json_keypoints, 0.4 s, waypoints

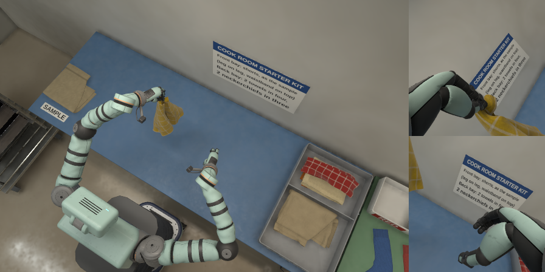R 518 -228 402, 15 34 -93, 99 -6 14, 48, tips 13 9 105, 18 70 105, 3 70 105. L 601 42 593, 33 -11 -94, -89 30 -34, 0, tips 11 -37 103, 17 -34 102, 3 -41 106. Base. Camera 203 -425 1707, 28 19 -94, 51 -86 -2
{"right": {"points": [500.3, -268.4, 513.7, 484.5, -226.0, 397.4, 552.2, -230.2, 406.8], "thumb": [12.8, 8.6, 104.6], "index": [17.7, 69.7, 105.3], "middle": [3.3, 69.7, 105.3]}, "left": {"points": [562.0, 55.3, 705.5, 592.1, 45.0, 589.3, 609.9, 39.0, 596.2], "thumb": [10.5, -37.0, 102.6], "index": [17.2, -34.4, 102.4], "middle": [2.7, -41.5, 106.2]}, "base": [0.0, 0.0, 0.000]}

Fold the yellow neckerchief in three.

{"right": {"points": [502.8, -269.5, 512.8, 486.4, -227.0, 396.6, 554.2, -231.3, 405.7], "thumb": [12.9, 8.3, 104.6], "index": [17.7, 69.9, 105.3], "middle": [3.3, 69.5, 105.3]}, "left": {"points": [564.7, 55.7, 704.2, 595.0, 45.5, 588.1, 612.8, 39.4, 595.0], "thumb": [17.4, -65.4, 85.3], "index": [14.4, -16.5, 90.3], "middle": [4.7, -27.1, 97.5]}, "base": [0.0, 0.2, 0.000]}
